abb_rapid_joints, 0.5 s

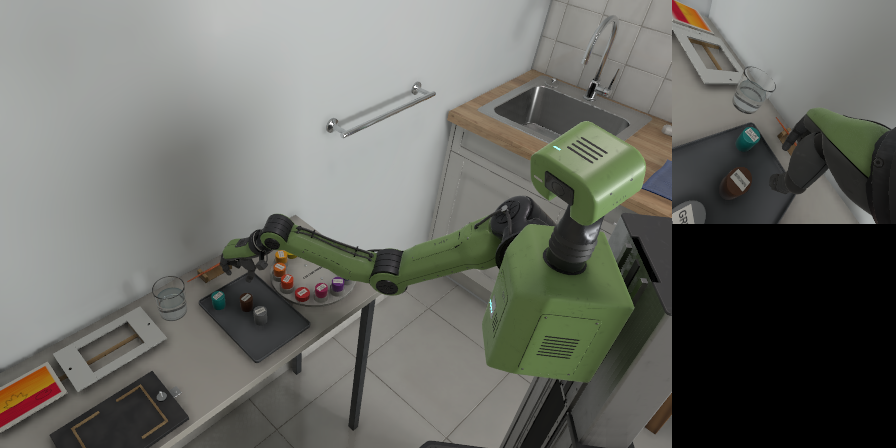R joints 41 12 67 -69 8, 701 -291 81, 5 -8 -100, 97 -23 6, 26, tips 15 19 124, 15 75 126, 7 43 74, -10 40 66. Torso joints 696. Base. Camera 376 678 1117, 6 -76 -65, -99 -11 4
MoveAbsJ [41.1,11.7,67.1,-68.7,7.5], vmax, fine, tool0;
g_MoveTo 25.7;
Set_thumb [15.2,18.6,124.2];
Set_index [15.0,75.3,125.6];
Set_middle [6.5,43.2,74.3];
Set_ring [-10.0,40.2,65.7];
Set_torso [696.0];
Set_base [0.0,0.0,0.0];

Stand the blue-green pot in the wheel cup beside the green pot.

MoveAbsJ [49.8,6.8,49.4,-58.6,0.5], vmax, fine, tool0;
g_MoveTo 26.1;
Set_thumb [15.3,18.8,124.3];
Set_index [15.0,75.0,125.5];
Set_middle [6.5,43.7,73.8];
Set_ring [-10.0,40.2,65.8];
